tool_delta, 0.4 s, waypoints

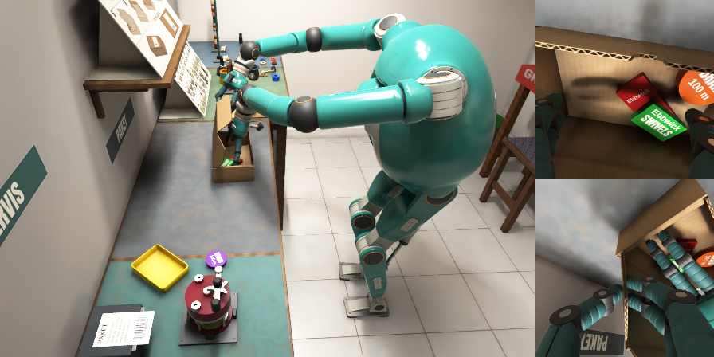R -167 685 1233, -45 78 -44, 79 11 -60, 0, tips 0 -9 146, 12 8 147, -12 7 147. L -124 789 1121, -28 96 4, 19 9 -98, 126, tips 0 77 145, 12 -75 146, -12 -76 146. Base. Camera 838, 0 63 77, 100 0 0

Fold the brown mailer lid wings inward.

R500500500t500520489i500485492m500485492 L513514494496513479500t500499500i500500500m500500500 B500500500
